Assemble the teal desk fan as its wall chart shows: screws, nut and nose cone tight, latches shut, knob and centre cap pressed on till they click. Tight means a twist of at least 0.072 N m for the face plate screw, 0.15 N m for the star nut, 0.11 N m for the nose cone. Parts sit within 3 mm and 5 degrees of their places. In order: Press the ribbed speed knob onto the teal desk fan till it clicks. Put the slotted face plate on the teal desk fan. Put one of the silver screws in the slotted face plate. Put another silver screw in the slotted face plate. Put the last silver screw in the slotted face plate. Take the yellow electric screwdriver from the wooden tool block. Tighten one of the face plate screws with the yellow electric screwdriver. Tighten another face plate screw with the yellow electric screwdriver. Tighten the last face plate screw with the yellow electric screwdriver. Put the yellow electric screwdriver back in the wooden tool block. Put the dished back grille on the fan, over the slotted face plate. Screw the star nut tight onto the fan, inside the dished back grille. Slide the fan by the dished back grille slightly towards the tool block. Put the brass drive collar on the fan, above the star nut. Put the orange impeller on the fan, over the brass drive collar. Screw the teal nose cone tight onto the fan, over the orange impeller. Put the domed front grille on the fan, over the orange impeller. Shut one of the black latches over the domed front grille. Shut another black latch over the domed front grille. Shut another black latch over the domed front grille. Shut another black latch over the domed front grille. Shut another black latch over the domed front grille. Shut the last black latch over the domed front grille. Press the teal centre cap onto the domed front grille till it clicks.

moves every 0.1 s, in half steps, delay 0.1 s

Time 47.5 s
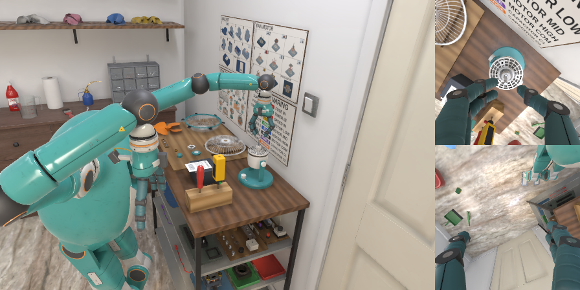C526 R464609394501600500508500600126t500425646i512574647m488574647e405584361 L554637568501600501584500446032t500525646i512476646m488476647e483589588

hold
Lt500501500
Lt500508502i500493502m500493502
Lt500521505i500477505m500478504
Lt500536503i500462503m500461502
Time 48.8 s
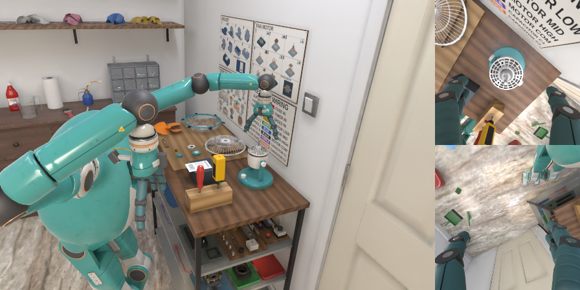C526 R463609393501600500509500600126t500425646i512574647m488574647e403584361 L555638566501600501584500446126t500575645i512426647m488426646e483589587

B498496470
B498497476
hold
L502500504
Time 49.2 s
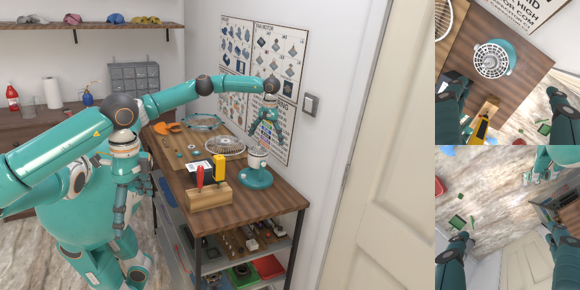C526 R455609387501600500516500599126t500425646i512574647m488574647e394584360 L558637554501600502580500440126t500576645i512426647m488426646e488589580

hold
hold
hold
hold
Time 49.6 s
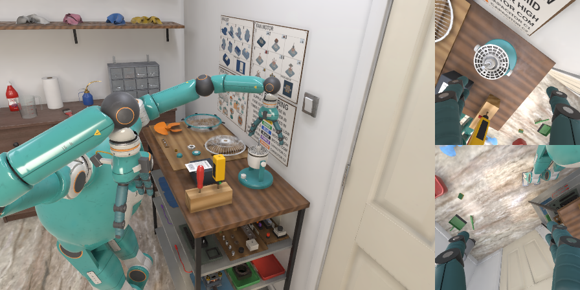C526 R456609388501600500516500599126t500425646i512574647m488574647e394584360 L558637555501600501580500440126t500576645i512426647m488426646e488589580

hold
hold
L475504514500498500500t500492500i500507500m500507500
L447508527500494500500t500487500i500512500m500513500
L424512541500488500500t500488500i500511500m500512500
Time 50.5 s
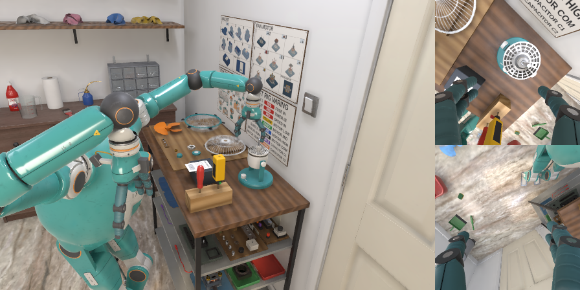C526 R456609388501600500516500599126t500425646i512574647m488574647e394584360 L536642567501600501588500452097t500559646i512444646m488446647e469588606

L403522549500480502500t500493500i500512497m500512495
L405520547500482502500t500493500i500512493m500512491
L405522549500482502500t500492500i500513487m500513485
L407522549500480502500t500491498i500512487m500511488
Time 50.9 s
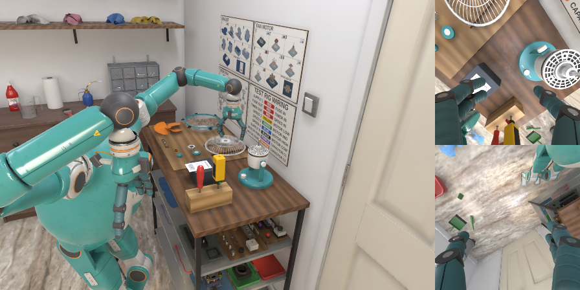C526 R455609388501600500516500599126t500425646i512574647m488574647e394584360 L516647577500600502594500465073t500551646i512460642m488462641e451589619

L405522549500480502500t500491494i500511491m500510493
L403522549498480504500t500491491i500510496m500510498
L405522549498480504500t500490487i500509498m500511499
L409524554500482502500t500489489i500513499m500513499e394516520
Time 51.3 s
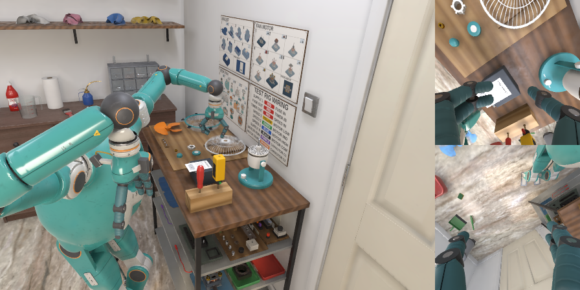C526 R456609388501600500516500599126t500425646i512574647m488574647e394584360 L495652588499600501598501480048t500539639i512474631m488475631e429591627

L412526556500482502500t500490493m500506500e392520512
L416532560500480502500t500493497i500505500m500505500e393518502
L419538567500480502500t500494499i500503500e398514492
L427540571500480502500t500495500i500502500e403512489
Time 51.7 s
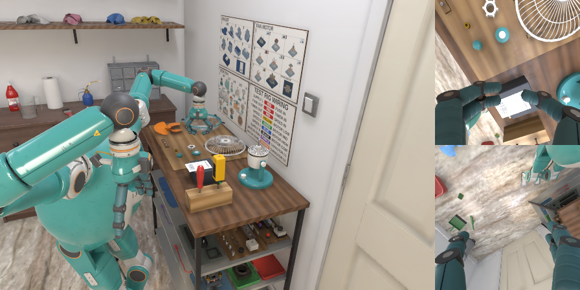C526 R456609388501600500516500599126t500425646i512574647m488574647e394584360 L476658601498600501600502494027t500528629i512484630m488484631e405595627

L433542574500482502500t500493500e415508484
L435544576502482502500t500493500m500501500e426506479
L437544572502482500500t500494500e436490476
L446538561500484500500t500495500e465448471
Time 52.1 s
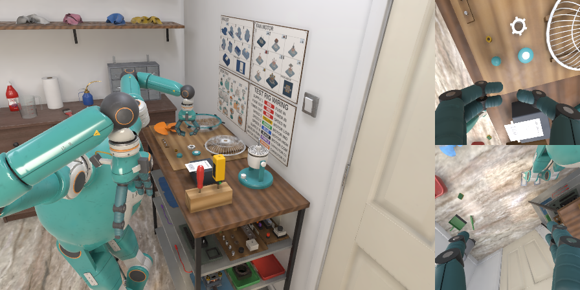C526 R456609388501600500516500599126t500425646i512574647m488574647e394584360 L462667616498600500600502508018t500520630i512485630m488485631e389595623

L457528550500486500500t500499499i500502499m500502499e495414469
L464524543500488502500t500496497i500504498m500504498e517412469
L461526547500488500500t500499500i500501500m500501500e525424472
L448536561502486500500t500498501i500499501m500499501e522448478
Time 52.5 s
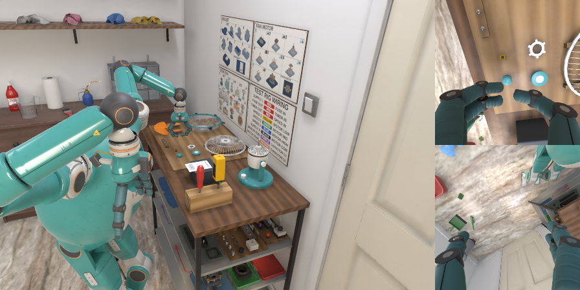C526 R456609388501600500516500599126t500425646i512574647m488574647e394584360 L453674627497600499598503518012t500516628i512488629m488488630e390578617

L437542572502482500500e515472489
L433546576500480500500i500498501e522484498
L439546571500482500500e528494505
L446546561500484502500e531504511
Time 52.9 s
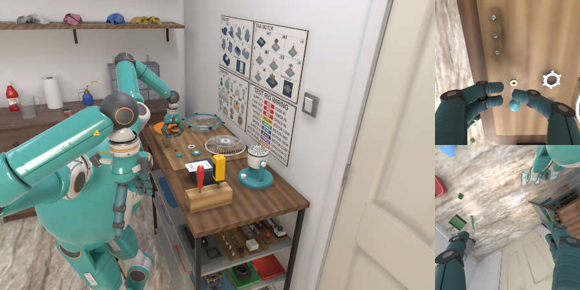C526 R455609388501600500516500599126t500425646i512574647m488574647e394584360 L440683642497600499595503531012t500515630i512486630m488486631e395574616

L459546546500488502500e531512517
L473546530502492500500
L487538515
L495520506
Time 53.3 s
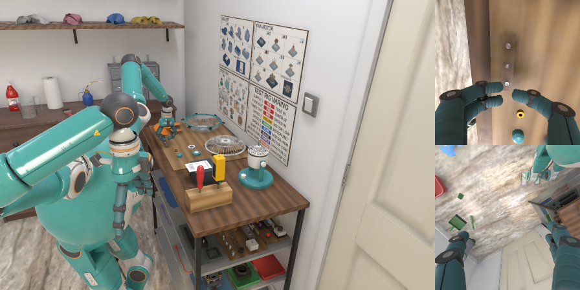C526 R456609388501600500516500599126t500425646i512574647m488574647e394584360 L432693651497600499592503539012t500515630i512486631m488486631e400577620

L498506502
hold
hold
hold
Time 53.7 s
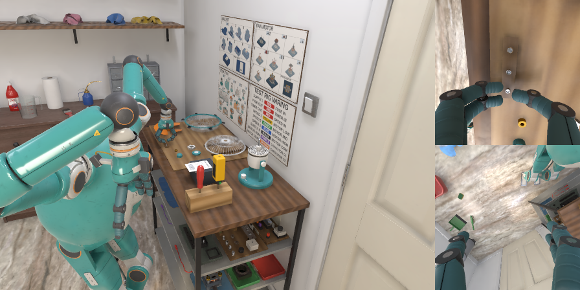C526 R456609388501600500516500599126t500425646i512574647m488574647e394584360 L432695652497600499592503539012t500515630i512486631m488486631e401578620

L502500498
hold
L502500498
hold
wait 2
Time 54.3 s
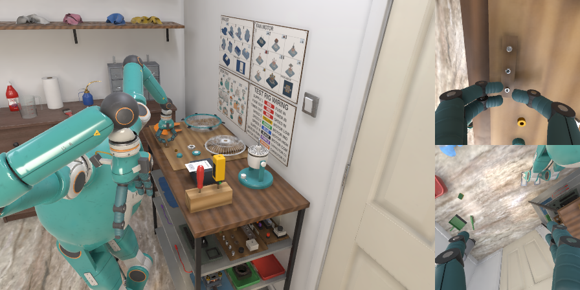C526 R456609388501600500516500599126t500425646i512574647m488574647e394584360 L432695651497600499592503539012t500515630i512486631m488486631e401577620

L498512500
L496522500498498500500
L498522500
L500516502
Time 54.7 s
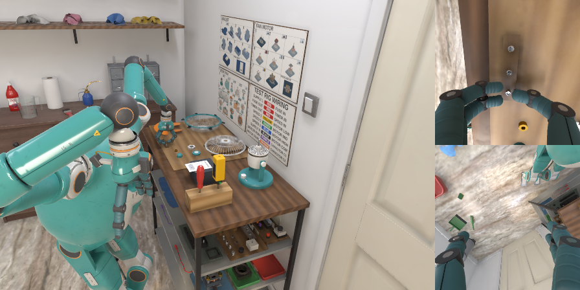C526 R456609388501600500516500599126t500425646i512574647m488574647e394584360 L432698651497600498592504539012t500515630i512486631m488486631e402579621

L500508500
L498502500
hold
hold
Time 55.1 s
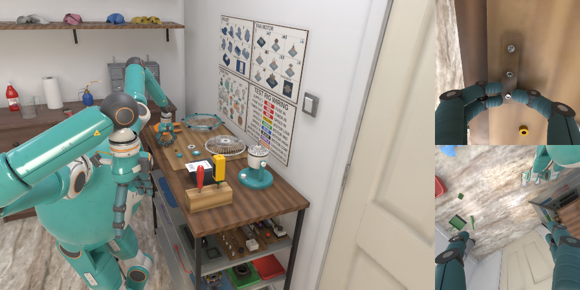C526 R456609388501600500516500599126t500425646i512574647m488574647e394584360 L432699651497600498592503539012t500515630i512486631m488486631e403580622

L502504500
L502506502
hold
L500502500t500501500
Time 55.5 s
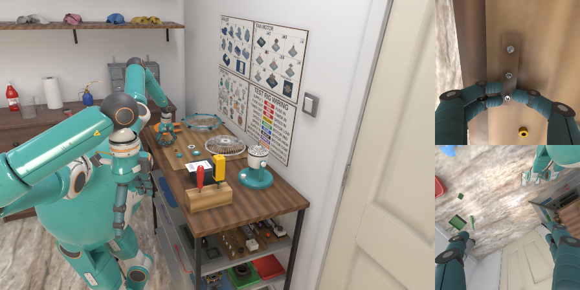C526 R456609388501600500516500599126t500425646i512574647m488574647e394584360 L432700652497600498592503539012t500515629i512486631m488486631e404580622

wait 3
Lt500496501i500504500m500504500
Li500505500m500505500
Lt500496501i500505500m500505500
Lt500496500i500505500m500505500
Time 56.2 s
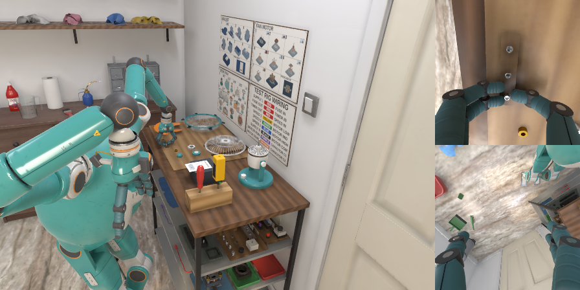C526 R456609388501600500516500599126t500425646i512574647m488574647e394584360 L432700652497600498592503539005t500512629i512490631m488490631e404580622

Lt500496500i500505500m500505500
Lt500502500i500505500m500500499
Lt500501500i500499500m500501499
hold
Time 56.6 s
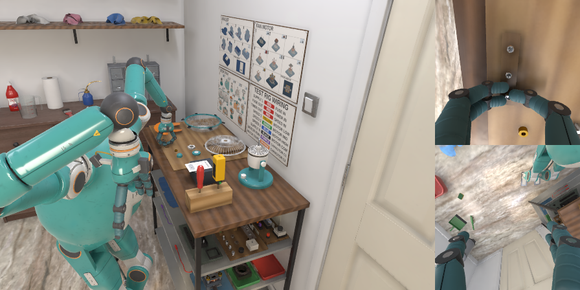C526 R456609388501600500516500599126t500425646i512574647m488574647e394584360 L432700651497600498592503539002t500512629i512494631m488491631e404580622

hold
L500500500
L500498500
L500496500
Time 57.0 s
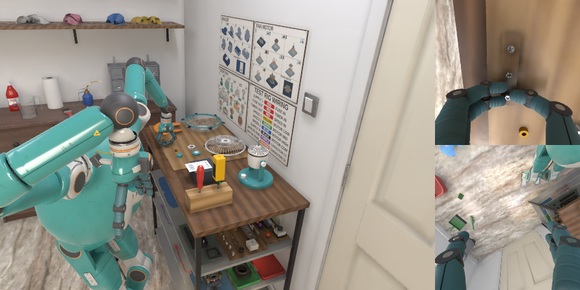C526 R456609388501600500516500599126t500425646i512574647m488574647e394584360 L432700651497600498592503539003t500512629i512491631m488491631e403580622

L500496500
L500496500m500501500
hold
hold
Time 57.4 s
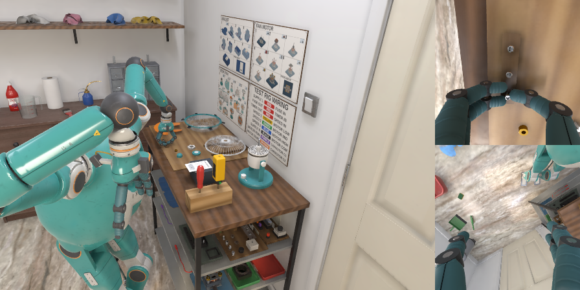C526 R456609388501600500516500599126t500425646i512574647m488574647e394584360 L432699651497600498592503539004t500512630i512491631m488491631e403580622

hold
L500478500
L506458497500502500500
L528450481500514500500
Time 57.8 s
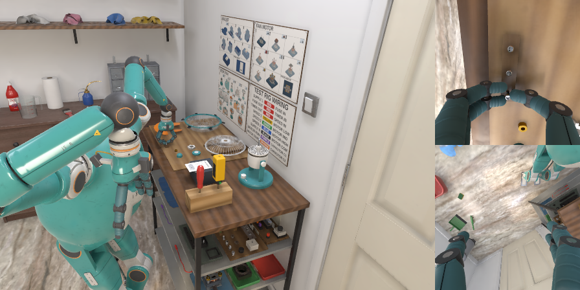C526 R456609388501600500516500599126t500425646i512574647m488574647e394584360 L432695651497600498592503539004t500512630i512491631m488491631e401577620

L556454461500530502500
L575458449500542502500e503488492
L584462444500548500500
L586464442498552500500
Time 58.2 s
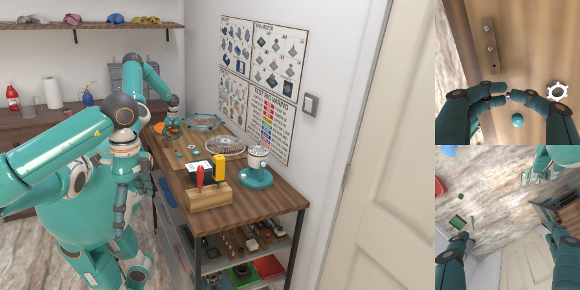C526 R456609388501600500516500599126t500425646i512574647m488574647e394584360 L446685641496600500599504512004t500512630i512491631m488491631e401574618

L586464442498554500500
L586464442498552500500t500500499
L586464442500552500500
L586466440500552500500e532522519
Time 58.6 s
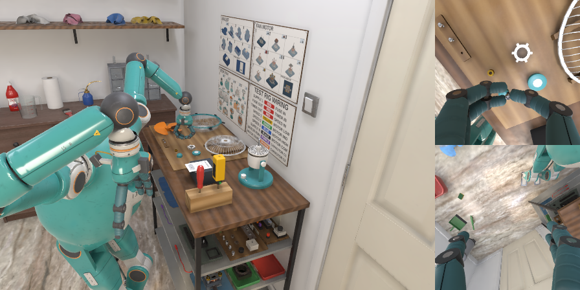C526 R456609388501600500516500599126t500425646i512574647m488574647e394584360 L464677629496600501596504472004t500512629i512491631m488491631e407575619

L584466442498552500500t500499500i500501499e538528522
L586464442498552500500e548530519
L584464442500552502500e557530517
L586464440500552500500e563534516
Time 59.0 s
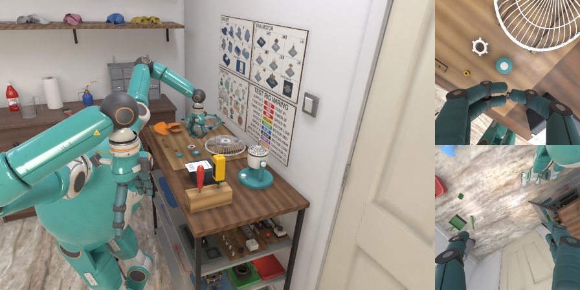C526 R455609388501600500516500599126t500425646i512574647m488574647e394584360 L482669616496600503578505438003t500512629i512492630m488491631e417581624

L586462442500552500500
L584466442500552500500
L584464442500552500500
L584464442500552500500
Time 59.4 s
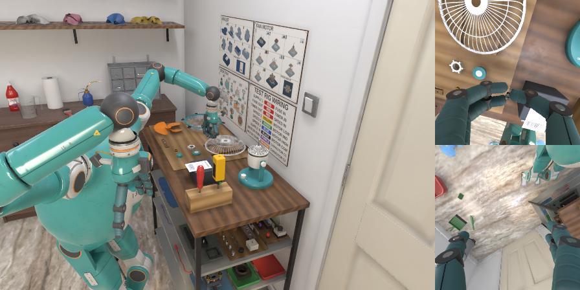C526 R456609388501600500516500599126t500425646i512574647m488574647e394583360 L501661603497600504548505413003t500512629i512492630m488491631e433589625

L586464442500552500500
L584464440500552500500
L584464440500552500500
L584464442500552500500
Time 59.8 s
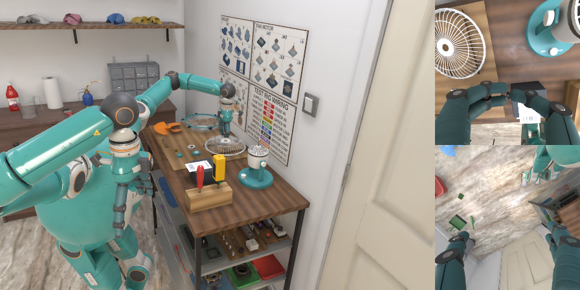C526 R456609388501600500516500599126t500425646i512574647m488574647e394583360 L519653591499600505511505401003t500512629i512492630m488491631e452598621

L584464442500552500500
L584464442500552500500e584510444
L586464440500552500500
L584464440500552500500
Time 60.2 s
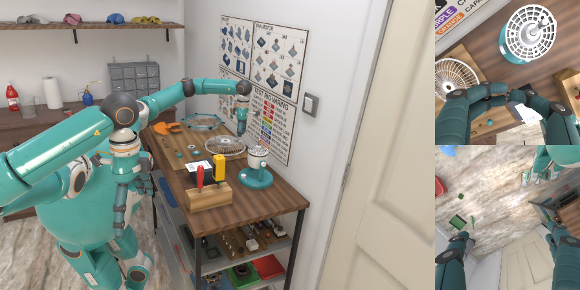C526 R456609388501600500516500599126t500425646i512574647m488574647e394584360 L537645578500600504472504404003t500512629i512492630m488491631e471601609

L582466441500552500500
L584474444500552498500
L584488444502554498500
L564526456502550498500
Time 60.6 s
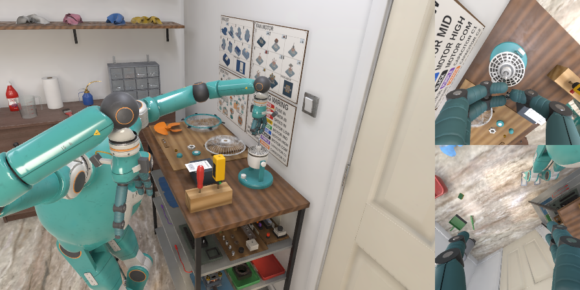C526 R456609388501600500516500599126t500425646i512574647m488574647e394584360 L555640566502600504438504422003t500512629i512492630m488491631e487601590

L543560470500546498500m500502499
L521574488500540498500
L508568499500534498500
L500552502500520500500m500501499
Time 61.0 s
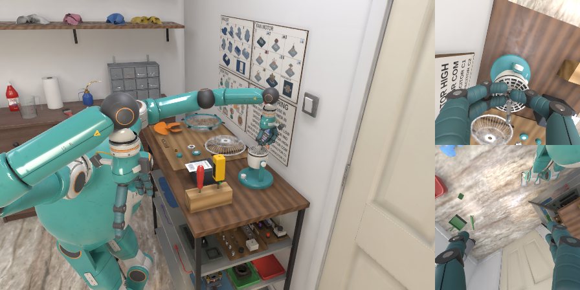C526 R456609388501600500516500599126t500425646i512574647m488574647e394584360 L561653561504600503417505444003t500512629i512492630m488491631e490607586

L500538500500508500500
L500522498
hold
L500500502498500500500
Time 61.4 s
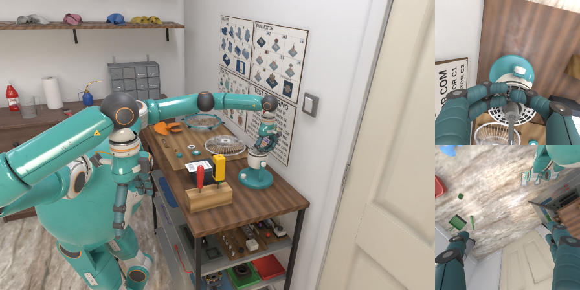C526 R456609388501600500516500599126t500425646i512574647m488574647e394584360 L561658561504600503415505447003t500512629i512492630m488491631e489609586

hold
hold
L500502500
L500504502
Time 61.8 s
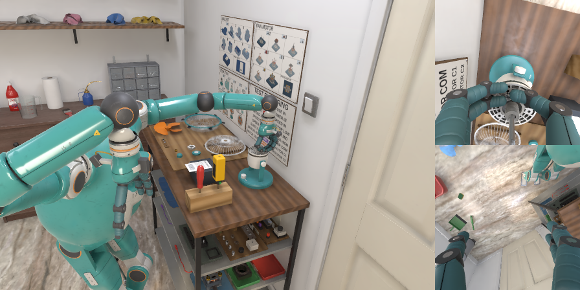C526 R456609388501600500516500599126t500425646i512574647m488574647e394584360 L561658562504600503415504447003t500512629i512492630m488491631e489610587

L500506502
hold
L500504500
hold
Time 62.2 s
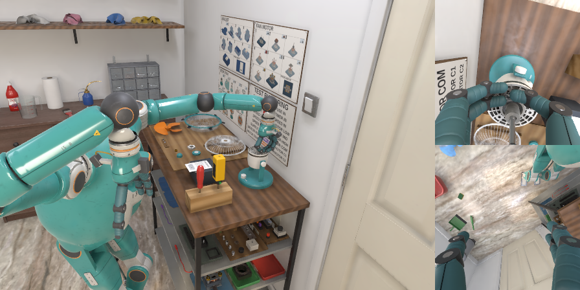C526 R456609388501600500516500599126t500425646i512574647m488574647e394584360 L561659562504600503415505447003t500512629i512492630m488491631e489610587

hold
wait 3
L500502498
L500504498
L500506500
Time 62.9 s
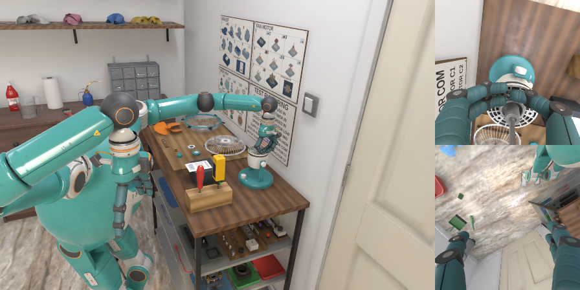C526 R456609388501600500516500599126t500425646i512574647m488574647e394584360 L561660562504600503415505447003t500512629i512492630m488491631e489610587

hold
L500502500
L500502500
hold
hold
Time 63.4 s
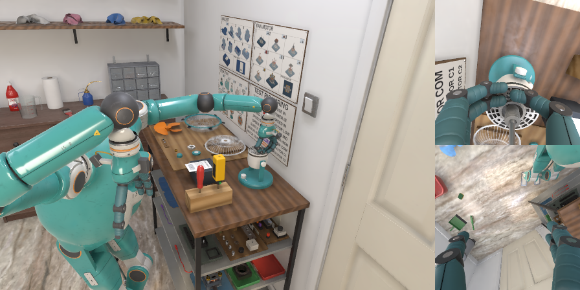C526 R456609388501600500516500599126t500425646i512574647m488574647e394584360 L561661562504600503415505447003t500512629i512492630m488491631e489611587

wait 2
L500502500
L500504500
L500506500
hold
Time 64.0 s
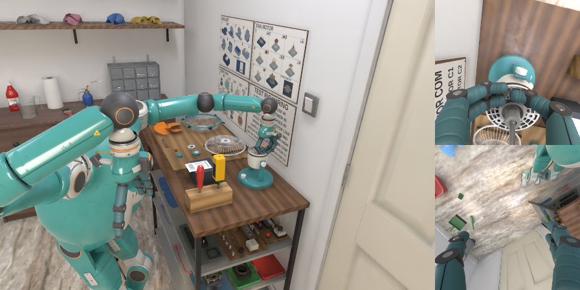C526 R456609388501600500516500599126t500425646i512574647m488574647e394584360 L561661562504600503415505447003t500512629i512492630m488491631e489611587

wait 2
Lm500501500
Lt500501500i500499500m500499500
Lt500503500i500497500m500498500
Lt500504500i500496500m500496500
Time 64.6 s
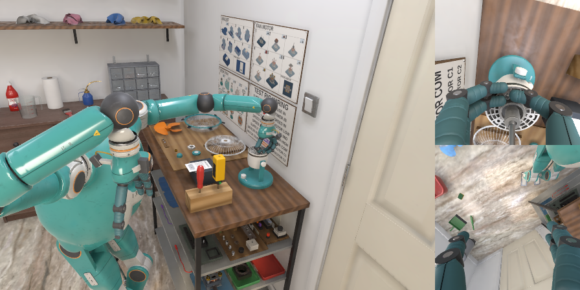C526 R455609388501600500516500599126t500425646i512574647m488574647e394584360 L561661562504600502415504447003t500511629i512492630m488491631e489611587

Lt500504500i500496500m500496500
L500502500t500504501m500496501
Lm500497501
Lt500503502m500497501
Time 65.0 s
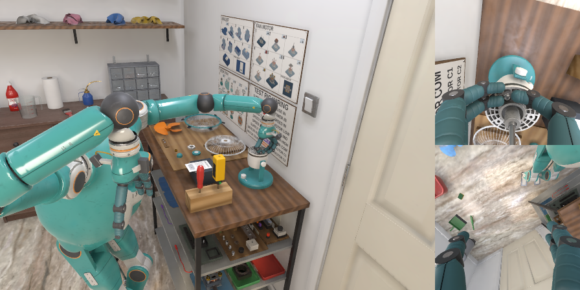C526 R455609388501600500516500599126t500425646i512574647m488574647e394584360 L561661562504600503415504447011t500515628i512488630m488487630e489611587

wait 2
Lt500503502
hold
L500498500
L500474500500494500500
L500442500500486500500m500501500
L491414505500472498500t500498500i500498500m500501500
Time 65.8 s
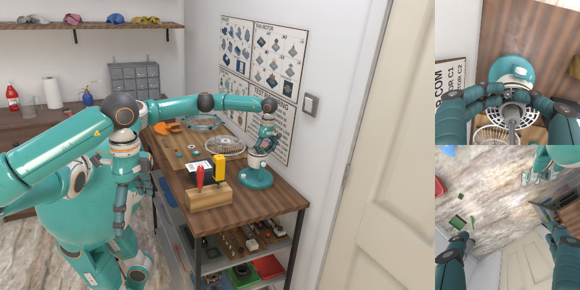C526 R456609388501600500516500599126t500425646i512574647m488574647e394584360 L561657562503600503417504444015t500518630i512487630m488485631e490608586

L479410514502458500500
L455430534500452500500
L431460552500450500500
L418490565500450500500
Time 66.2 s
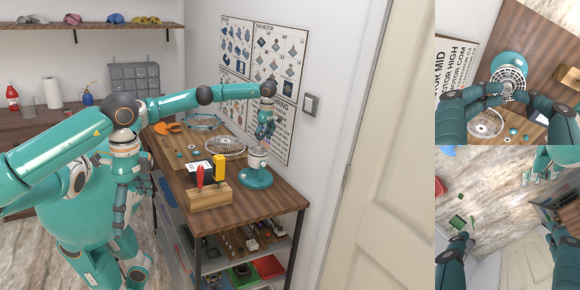C526 R456609388501600500516500599126t500425646i512574647m488574647e394584360 L554641567503600504437505422013t500516630i512486630m488486631e483602595

L414508564500450500500
L414516564500450502500
L414516564498452502500
L412516564498452500500
